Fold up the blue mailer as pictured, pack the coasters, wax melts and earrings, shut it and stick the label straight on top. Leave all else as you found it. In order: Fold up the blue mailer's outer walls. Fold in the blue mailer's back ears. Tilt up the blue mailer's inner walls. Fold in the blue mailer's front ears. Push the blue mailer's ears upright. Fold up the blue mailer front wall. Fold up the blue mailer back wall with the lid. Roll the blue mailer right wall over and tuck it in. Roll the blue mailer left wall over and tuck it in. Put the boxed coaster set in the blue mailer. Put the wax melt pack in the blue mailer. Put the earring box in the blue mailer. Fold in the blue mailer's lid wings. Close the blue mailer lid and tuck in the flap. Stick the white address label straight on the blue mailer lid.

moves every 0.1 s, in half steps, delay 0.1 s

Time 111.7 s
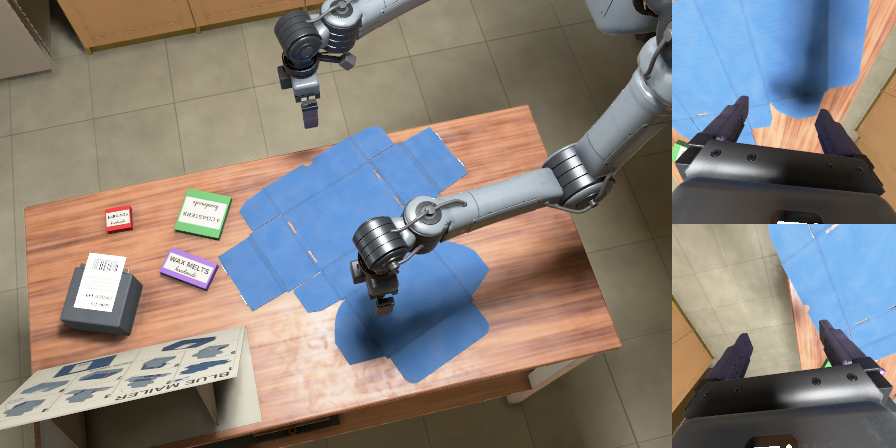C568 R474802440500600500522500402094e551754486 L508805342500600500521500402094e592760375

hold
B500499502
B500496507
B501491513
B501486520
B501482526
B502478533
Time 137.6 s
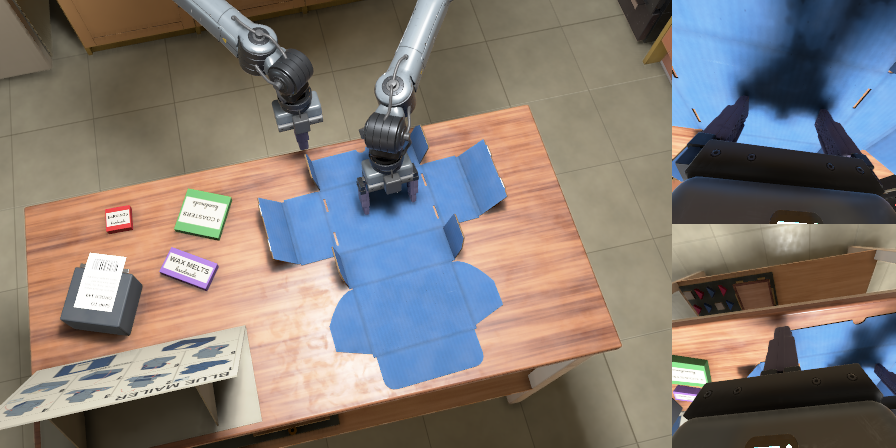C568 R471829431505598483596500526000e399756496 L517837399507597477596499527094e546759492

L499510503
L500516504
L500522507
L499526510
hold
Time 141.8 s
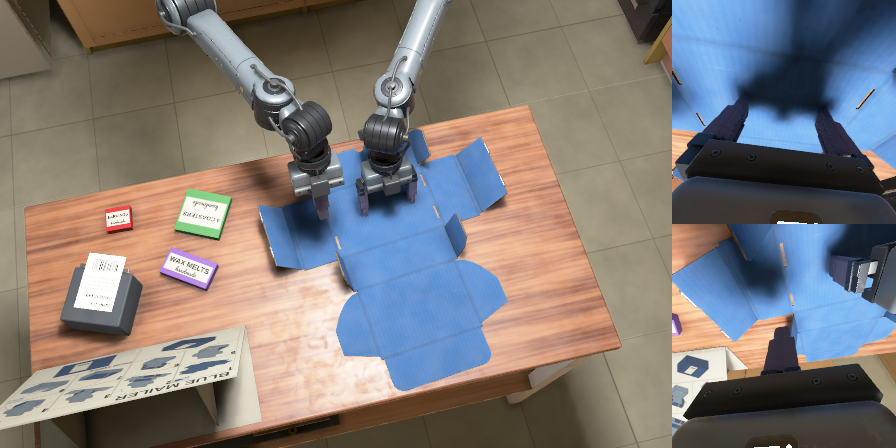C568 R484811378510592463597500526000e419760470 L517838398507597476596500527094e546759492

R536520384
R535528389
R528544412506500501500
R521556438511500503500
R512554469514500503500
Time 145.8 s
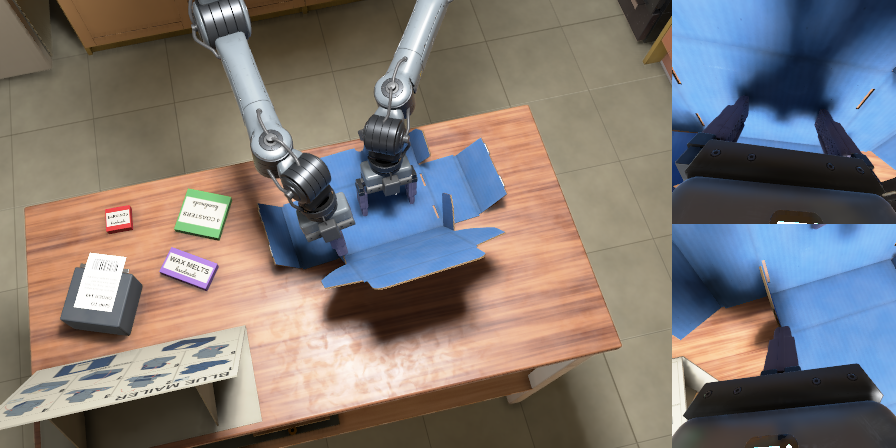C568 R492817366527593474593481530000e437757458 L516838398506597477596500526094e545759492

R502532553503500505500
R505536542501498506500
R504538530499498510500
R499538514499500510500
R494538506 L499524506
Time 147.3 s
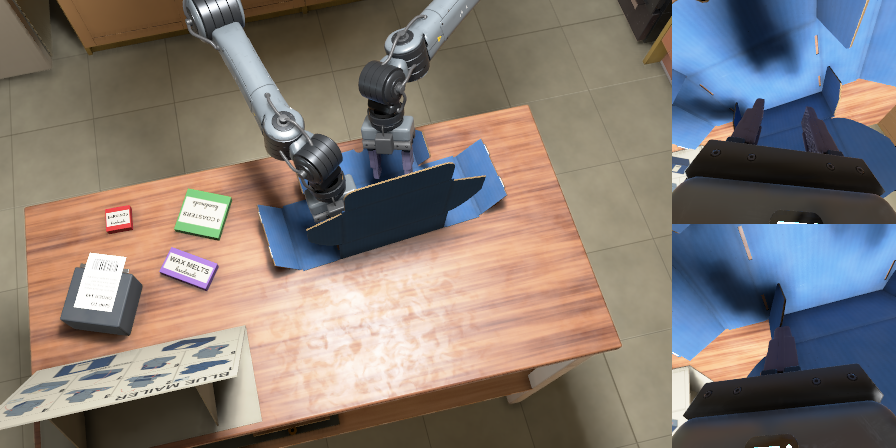C568 R494820376522594474594487531000e433760464 L519813405513590459594476476054e570757495

L531486535511562472500
L534488536512562474500
L534490533513560475500
L533494534515558479500
L534502533522548486500
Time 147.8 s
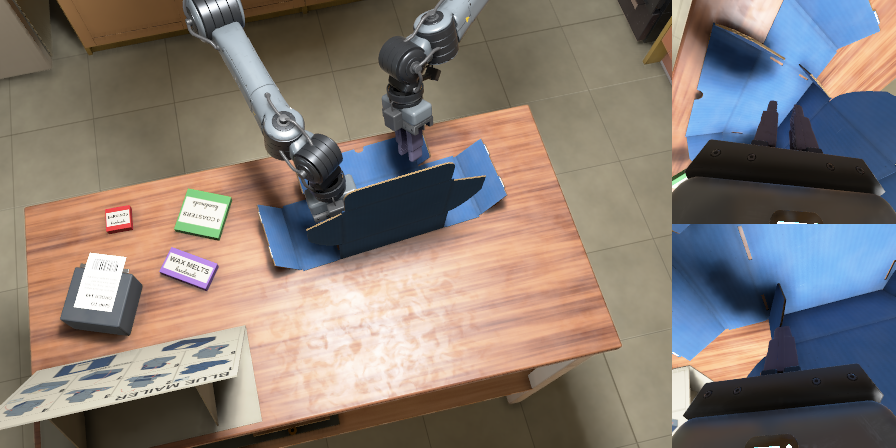C568 R494820376522594474594487531000e433760464 L528808414512591461556462427021e579755503

L535514535530538496500
L533520534532528499500
L529520529529518501500
L520514518520510502500
hold
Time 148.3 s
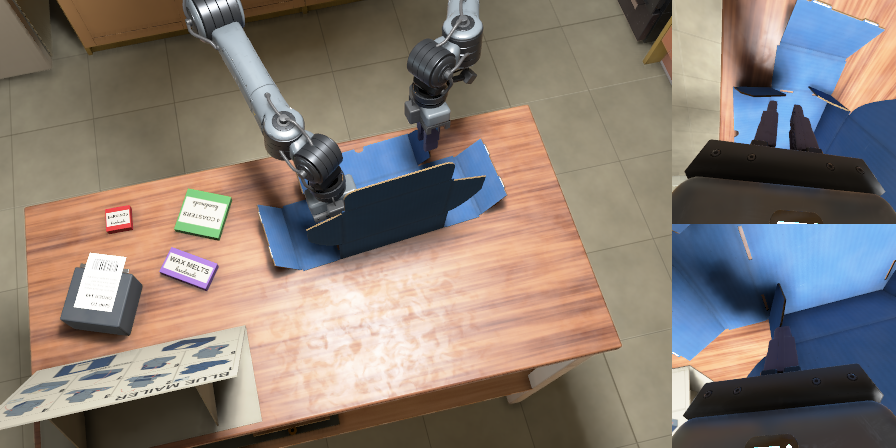C568 R494820376522594474594487531000e433760464 L537812422505598483531482407021e556762516

L501502502503500501500
L500500500
hold
hold
hold
L494520520511500503500
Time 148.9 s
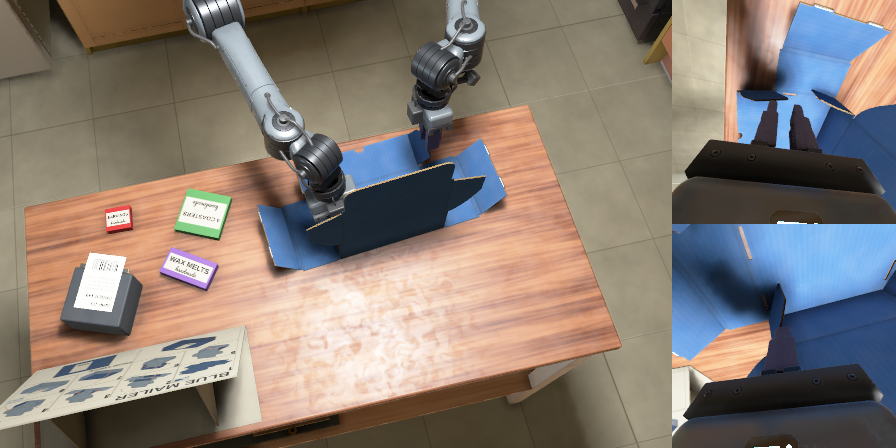C568 R494820376522594474594487531000e433760464 L538812422504599485530485406021e552762515

L490538534520500506500
L495532519515500505500
L505514490
L515506451499500503500
L523508423498500508500
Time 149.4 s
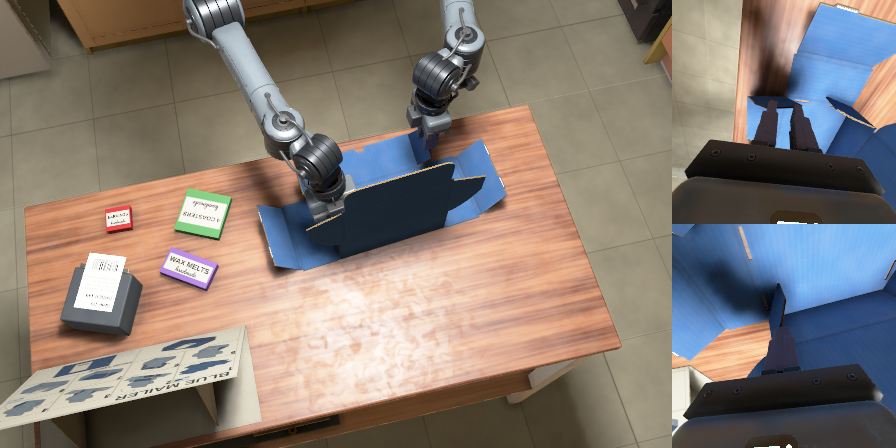C568 R494820376522594474594487531000e433759464 L537817425502600495530495405021e546762514

L519520425501500513500
L513528445504500514500
L509518457500500512500
L502518466499500510500e504492472
L499516475497500507500e503496482
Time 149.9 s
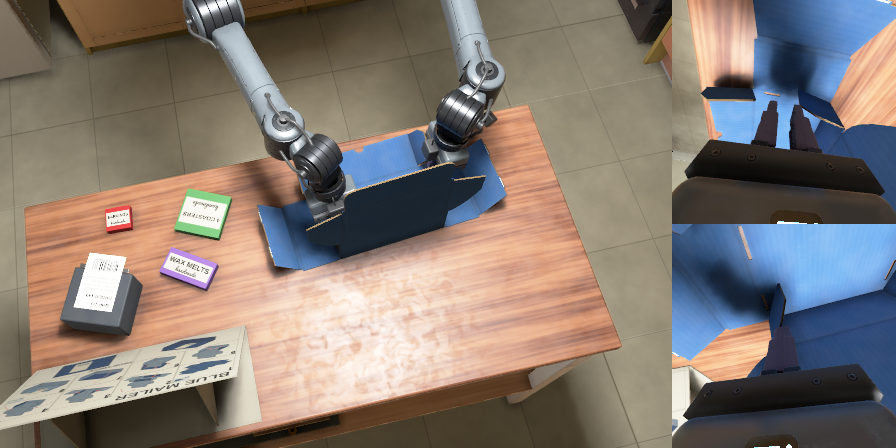C568 R494820376522594474594487531000e433760464 L541821408491600497530500405021e545760496

L496512482496500505500
L487508490499500503503
L474508492501500502507
L466508490500500500500
L463512493499502498514
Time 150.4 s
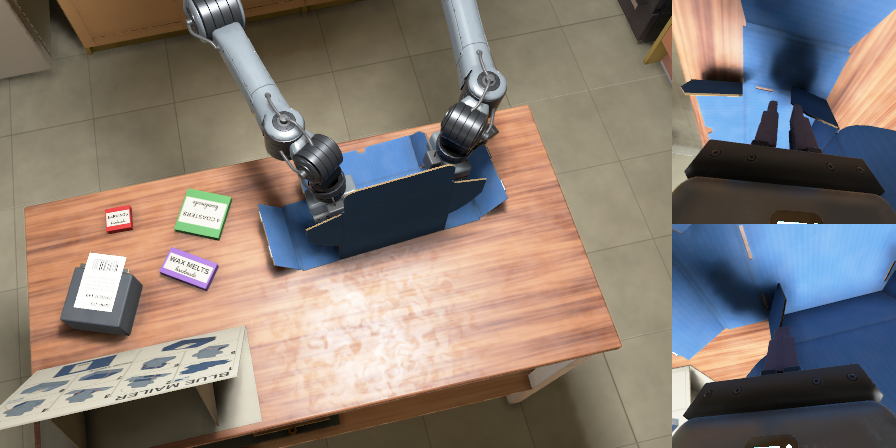C568 R494820375521594473594487530000e433760464 L541822403488599496531500405020e545759492

L464518494501502497500
R493530511502500503540 L468520494502504496500
R492506510501500509540 L474520500
R488480507500500512540
R485470502496500509540
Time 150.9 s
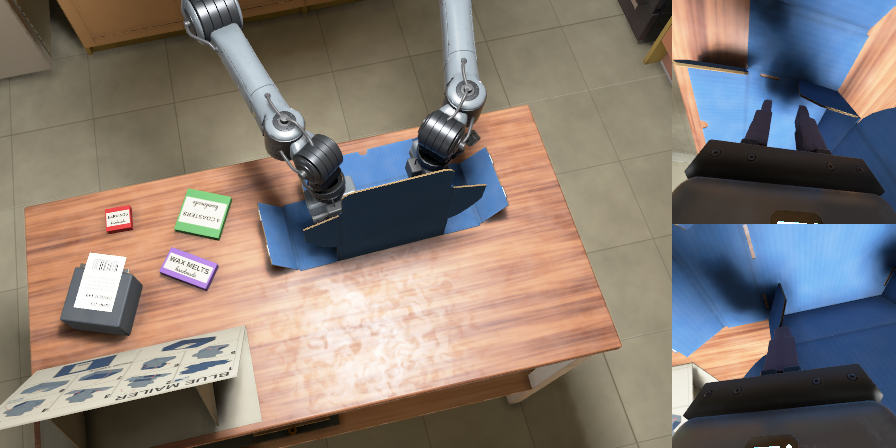C568 R493820375518595473595490530000e432760464 L534825401492600497530500405034e547758489

R464476499494500506540
R433486501496500505538
R407488498496500505500
R392490489498500501500e475504532
R385496481502500496500e500504526
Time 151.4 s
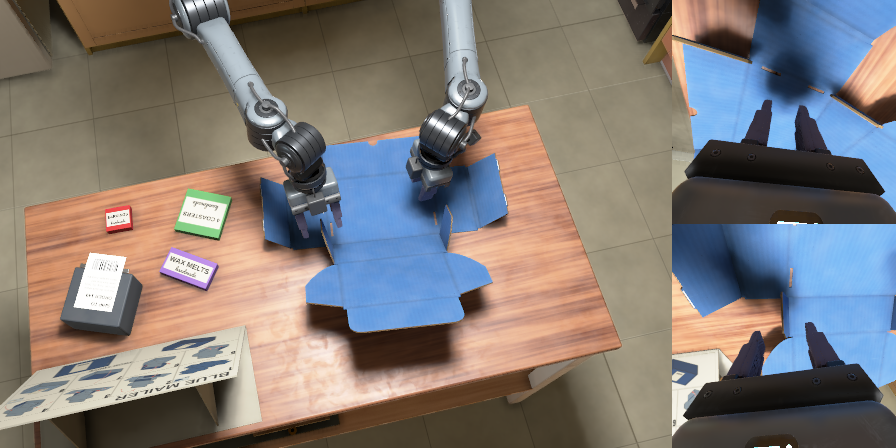C568 R479814375513594469595497530060e425761468 L534825402492600497530500405034e547758490

R387504476506500491500e523502511
R388516475510500489500e534498491
R400534475512500488500
R416554479516500488500
R441570485520498487500 L500502500
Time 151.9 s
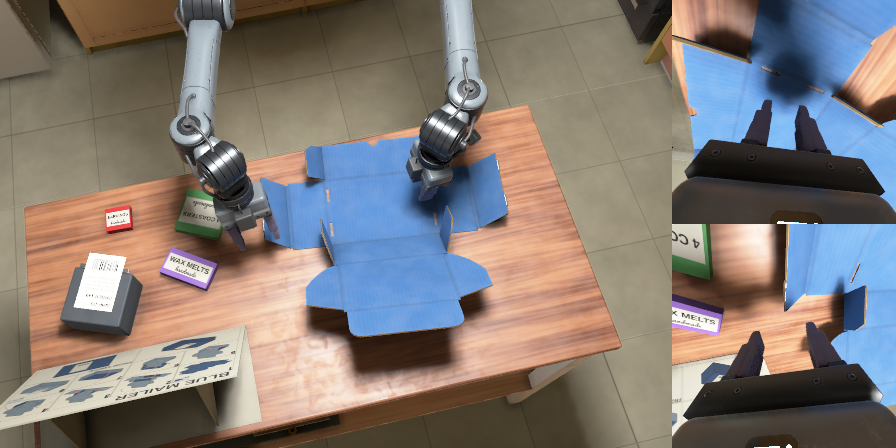C568 R449817369521595476594487530060e430760468 L534825402492600497530500405034e547758490

R468578489519498488500
R488566496515498493500
R499548503510498496500
R501524502504500500500
hold
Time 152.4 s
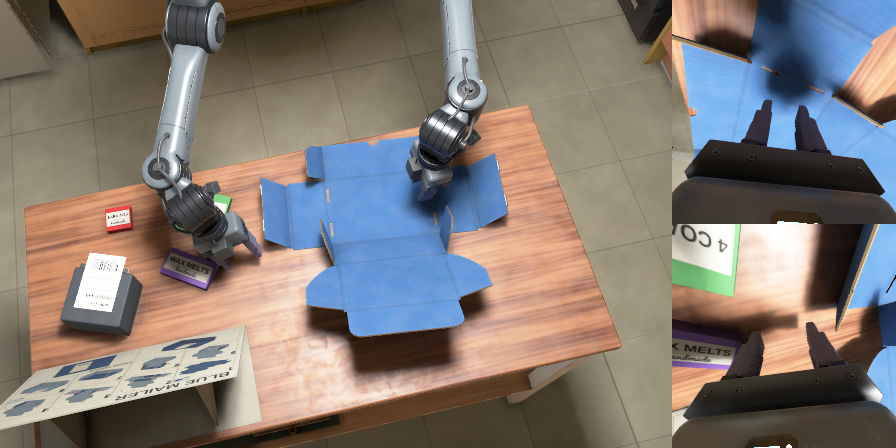C568 R441834367530595491592474530060e425756454 L534825402492600497530500405034e547758490

R500500500
hold
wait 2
R502500499
R502500496
R502500496
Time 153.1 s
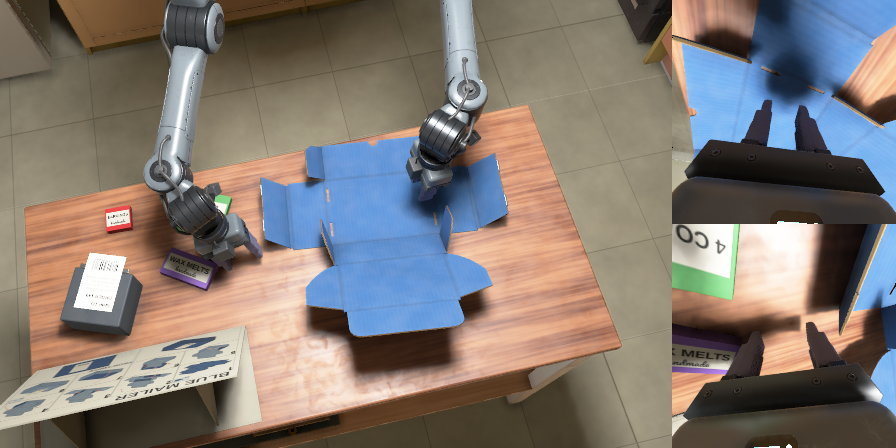C568 R441835367529595491592475529060e425756454 L534825402492600497530500405034e547758490

hold
hold
R499492503498504504460 L494500501494488499540
R500482507495510510460 L488498500487474498540
R501472516489514516460 L483498503479460496540
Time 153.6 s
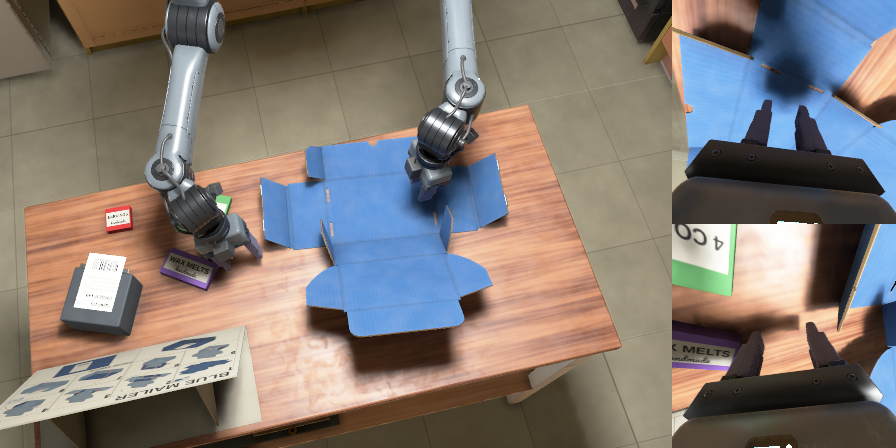C568 R441833367527596489593477527060e425756455 L533825402493600494536497407034e547758491

R500462519485518521500 L478498502473448498540
R500458523486520523500 L472500503472442501540
R504458530487520520460 L472500501478438502529
R511464552490514513461 L475506497488436507500
R516474575495508508500 L474512492495436515500
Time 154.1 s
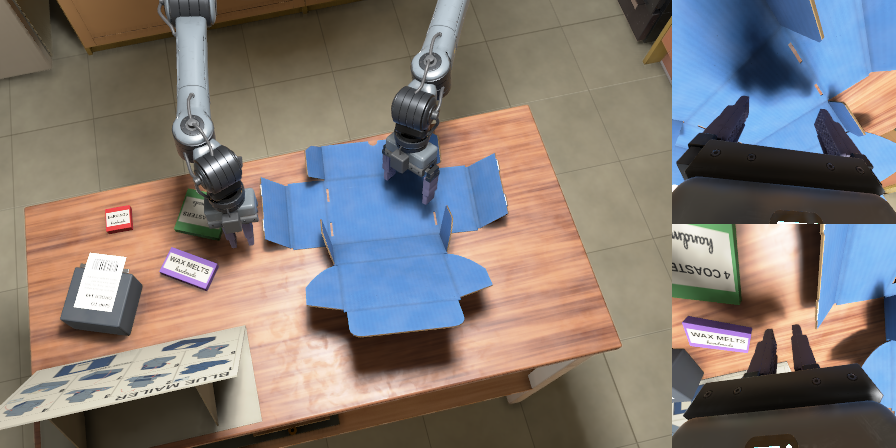C568 R442823374506596474599498512020e421761472 L526825402503596471577480440094e556761502

R520480589498502504500 L474516492500436519500
R521484595 L476518491503436520500
R525490597 L478526490503440517500
R532498593501500497500 L480534491502446515500
R542514584500500493500 L486536492502462511500
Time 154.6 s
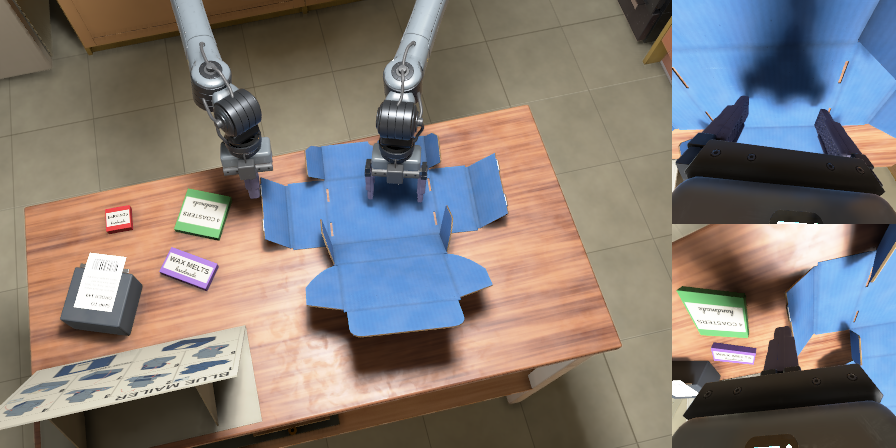C568 R448818399503596472599500510000e411760494 L520831400503597474600495494094e546760499

R554530577503500489500 L491534496502478508500
R564540562502500485500 L496524498502490503500
R564542547502500480500 L500514500
R553534529503500482500e523502519 L500510500
R540522511502500485500e528506511 L501508502
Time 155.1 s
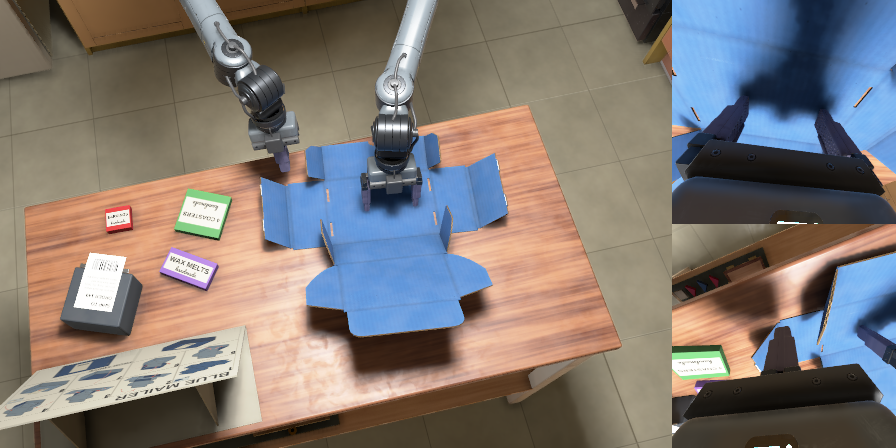C568 R464827417515595474599487510000e406757505 L518838399502597476599500510094e540759496

R522510501501500490500e520504506 L500510500
R506504501 L499514503
L500520504
R502498499499500498500 L500526507
R520488502500500488500 L501530509
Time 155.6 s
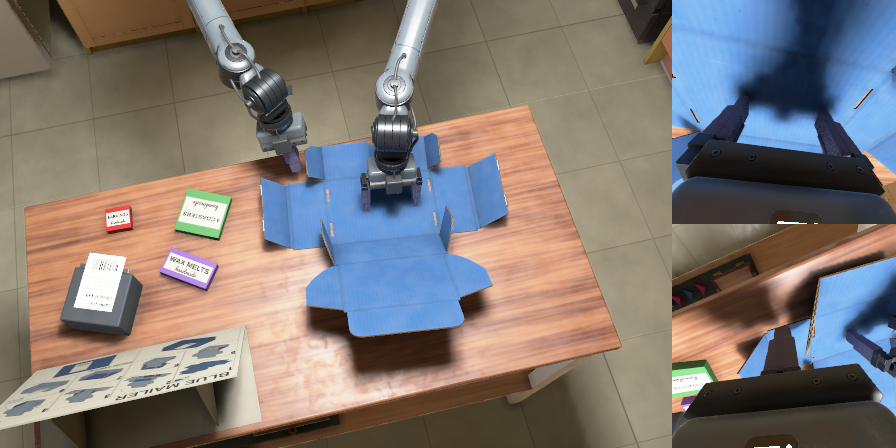C568 R468829417521594474598481510000e410757506 L518838399502597476600500510093e540759495

R539480506502498480500 L499532510
R555480509504500483500 L499532510500500500500
R559486508502500492500
R559500508
R557514509
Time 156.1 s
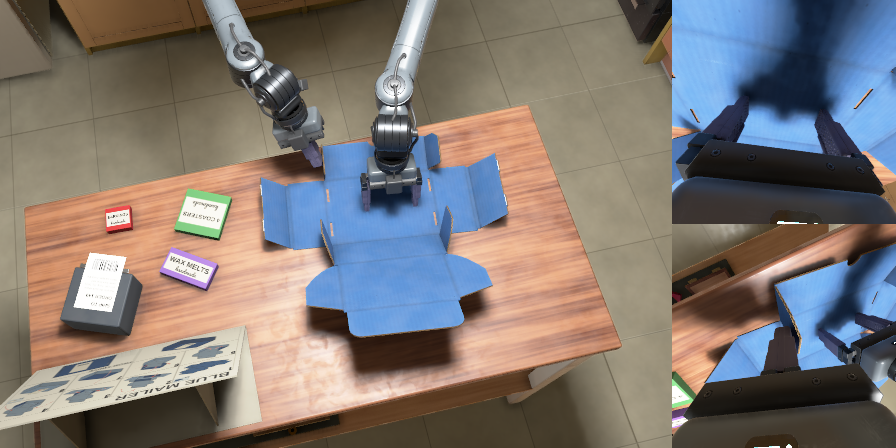C568 R481825418532591476595469510000e418758508 L518838399502597476600500510093e540759496

R554530507
R546542507
R532542506
R515526505
R489486502
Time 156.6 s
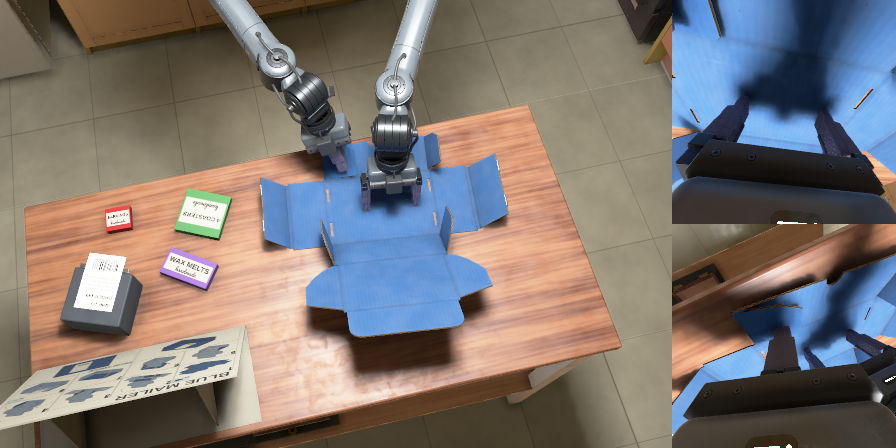C568 R493834420532592476595470510000e420760501 L518838399502597476600500510093e540759496

R465450500500500500500
R439440500499500510500
R429448504499500522500
R446466515498500520500
R466486528498500515500
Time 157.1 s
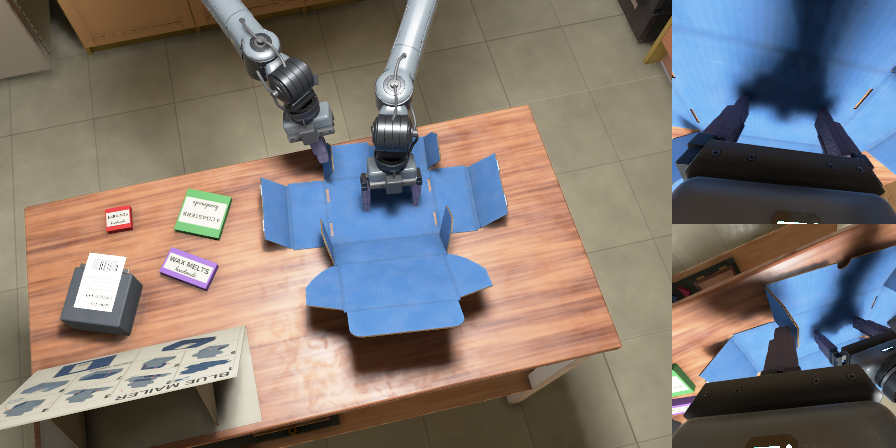C568 R481821420522594474597480510000e410758503 L518838399502597476600500510093e540759496

R476500548499500517500
R481508564498500520500
R495526571495500519500e434484400
R509540565493500516500e482498403
R528550549488502512500e527510418
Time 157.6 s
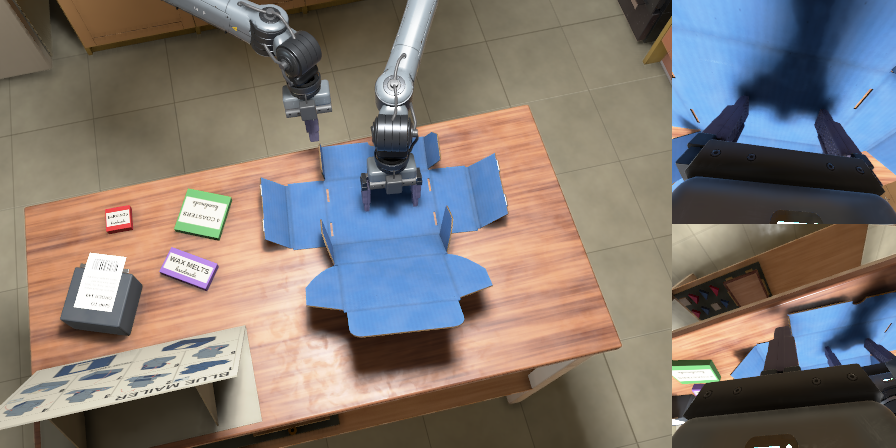C568 R478825434508595471599495511000e394755489 L518838399502597476600500510093e540759496

R541554529483502506500
R540544511482500502500
R529532505487498498500
R514516503493500500500
hold
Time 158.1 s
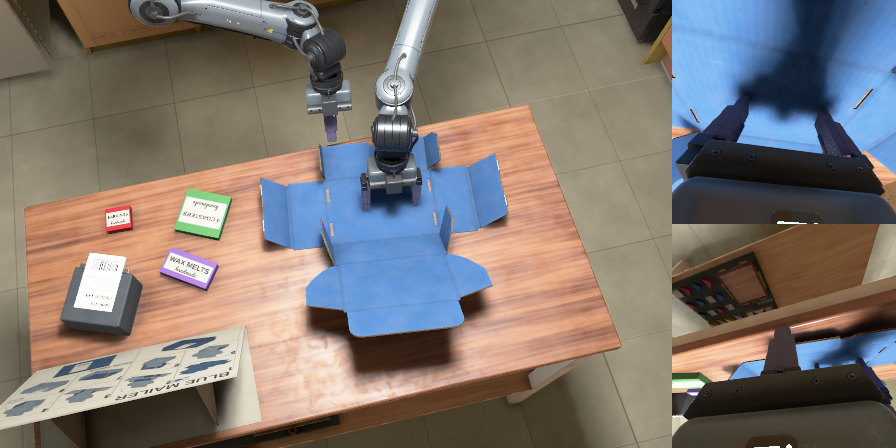C568 R487836439504591458599500510000e404758474 L518838399502597476600500510093e540759496

R499500503
hold
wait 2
R495500503
R494502506
hold
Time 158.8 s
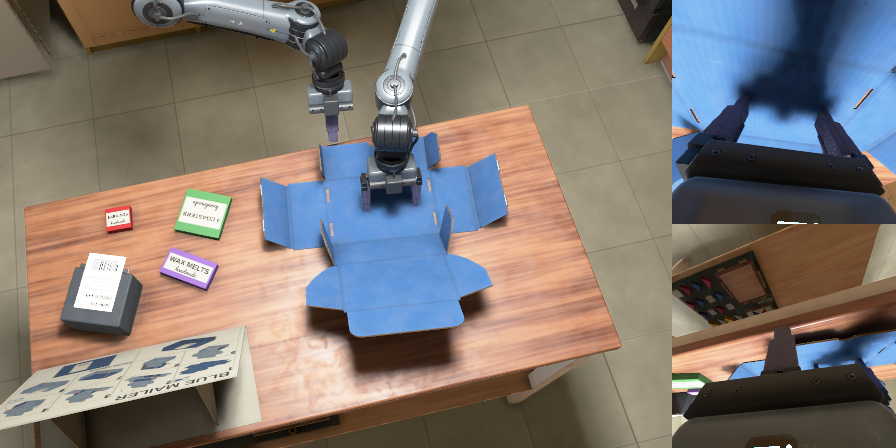C568 R487836439504591458600500510000e405758474 L518838399502597476600500510093e540759496

hold
R497500499
R496506490
R497510483
R498504482
